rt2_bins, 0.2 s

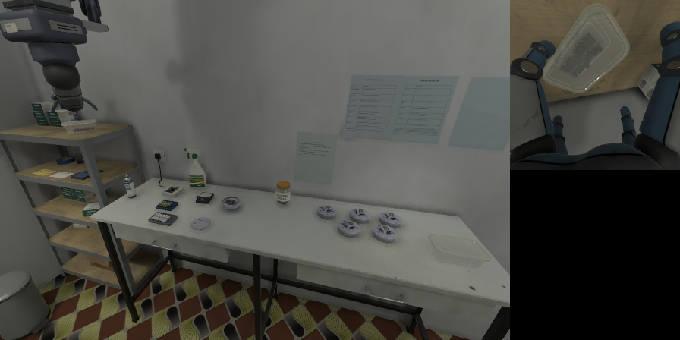R 370 501 494, 21 28 -94, 64 69 35, 148, tips 0 -80 147, 105 0 136, 0 84 147, -105 0 136. Base. Camera -674 -933 693, 88 26 -40, 28 -96 -2

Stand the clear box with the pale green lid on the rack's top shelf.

0 128 129 142 149 113 127 3 128 128 128 128 128 128 128 128 128 128 128 128 128 128 128
